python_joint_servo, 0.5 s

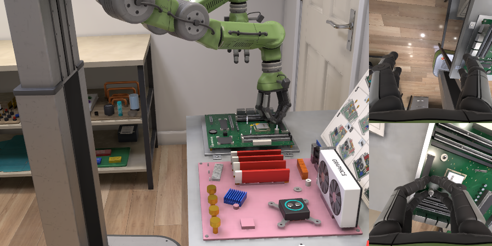R joints -36 32 22 25 140 98 -16, 539 82 34, 7 -16 -98, -91 -41 0, 0, tips 18 -7 146, 18 7 146, -18 13 147, -18 -11 147. L joints 24 -17 61 70 64 -153 138, 435 356 168, 0 0 -100, 13 -99 0, 126, tips 18 74 147, 18 -74 147, -18 -74 147, -18 74 147. Torso joints 784. Base. Camera 368 -1186 588, -8 91 -41, 100 7 -4
right.servo_j([-0.628, 0.562, 0.388, 0.440, 2.446, 1.710, -0.287])
right.gripper.move(0.000)
right.move_thumb(0.018, -0.007, 0.146)
right.move_index(0.018, 0.007, 0.146)
right.move_middle(-0.018, 0.013, 0.147)
right.move_ring(-0.018, -0.011, 0.147)
left.servo_j([0.420, -0.295, 1.068, 1.225, 1.117, -2.662, 2.400])
left.gripper.move(0.126)
left.move_thumb(0.018, 0.074, 0.147)
left.move_index(0.018, -0.074, 0.147)
left.move_middle(-0.018, -0.074, 0.147)
left.move_ring(-0.018, 0.074, 0.147)
torso.move(0.784)
base.move(0.000, 0.000, 0.000)

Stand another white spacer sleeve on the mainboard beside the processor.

right.gripper.move(0.018)
right.move_thumb(0.018, -0.017, 0.147)
right.move_index(0.018, 0.017, 0.147)
right.move_middle(-0.018, 0.017, 0.147)
right.move_ring(-0.018, -0.018, 0.147)
left.servo_j([0.420, -0.294, 1.067, 1.224, 1.117, -2.662, 2.399])
